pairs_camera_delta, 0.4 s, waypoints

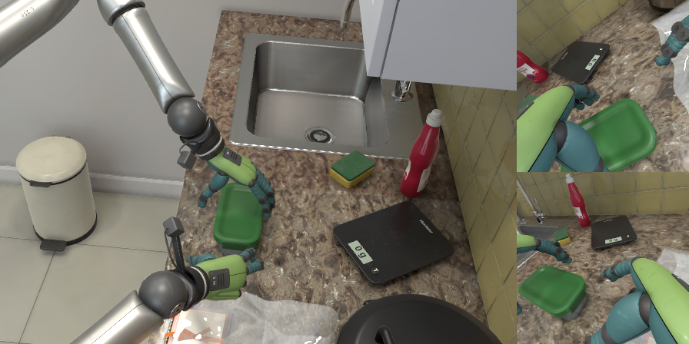R -66 160 1157, -12 -5 99, 99 -3 12, 96, tips 15 -12 123, 24 102 126, 6 106 125, -10 40 66, -22 39 59. L -47 74 1269, -8 80 59, -99 -12 3, 96, tips 15 20 119, 21 -114 120, 4 -114 121, -13 -114 117, -28 -112 97. Camera 1024, 6 -73 -69

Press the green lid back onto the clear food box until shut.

R: position x=-42 y=-16 z=-38 rotation rx=+0.5 ry=+0.1 rz=+0.1 thumb thumb_x=+0 thumb_y=+0 thumb_z=+0 index index_x=+0 index_y=+4 index_z=-1 middle middle_x=+0 middle_y=+0 middle_z=+0 ring ring_x=+0 ring_y=+0 ring_z=+0 little little_x=+0 little_y=+0 little_z=+0 | L: position x=-41 y=-79 z=+9 rotation rx=+0.0 ry=+0.0 rz=+0.1 grip=-1 thumb thumb_x=-1 thumb_y=+0 thumb_z=-1 index index_x=+0 index_y=+0 index_z=+0 middle middle_x=+0 middle_y=+0 middle_z=+0 ring ring_x=+0 ring_y=+1 ring_z=+0 little little_x=+0 little_y=+0 little_z=+0
